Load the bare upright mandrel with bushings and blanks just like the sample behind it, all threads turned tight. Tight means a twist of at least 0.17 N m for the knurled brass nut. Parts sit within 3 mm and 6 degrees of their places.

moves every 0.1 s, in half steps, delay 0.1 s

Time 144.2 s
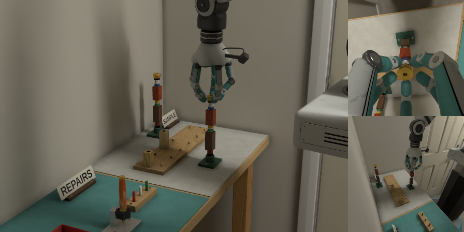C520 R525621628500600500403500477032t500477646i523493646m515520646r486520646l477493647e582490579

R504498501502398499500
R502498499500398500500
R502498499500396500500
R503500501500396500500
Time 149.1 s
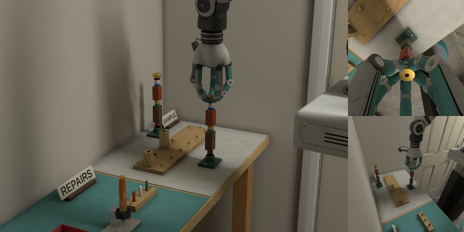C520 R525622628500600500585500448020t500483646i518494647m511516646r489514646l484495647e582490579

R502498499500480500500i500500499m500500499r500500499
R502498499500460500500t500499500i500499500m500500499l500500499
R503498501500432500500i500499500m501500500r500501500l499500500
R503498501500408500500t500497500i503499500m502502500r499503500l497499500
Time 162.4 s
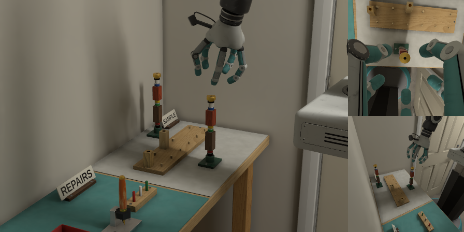C520 R528603626476595522595519526078t500452647i544485647m527538646r473538646l456485647e602482561

R520468485511500513500
R514482491
R506494498
hold
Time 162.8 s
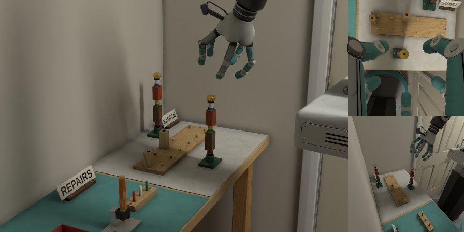C520 R532598623468590528593524527089t500447647i550484646m531542646r469543646l450484647e613481552

hold
hold
hold
hold
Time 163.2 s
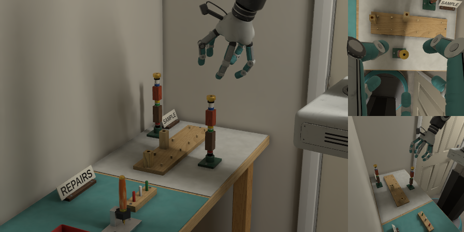C520 R531598623468591528593524527089t500447647i550484646m531542646r469543646l450484647e613481552

hold
hold
hold
hold
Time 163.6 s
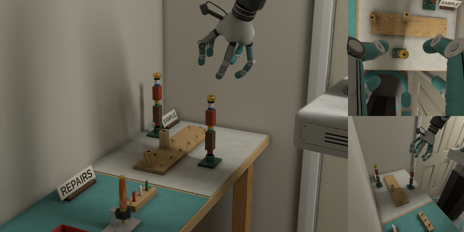C520 R531598623468591528593524527089t500447647i550484646m531542646r469543646l450484647e613481552

hold
hold
hold
hold
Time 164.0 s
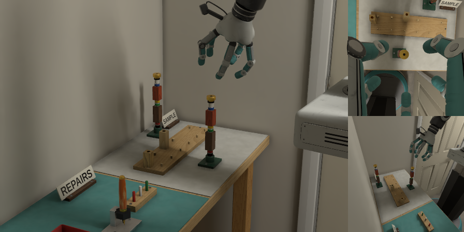C520 R531598623468591528593524527089t500447647i550484646m531542646r469543646l450484647e613481552

done
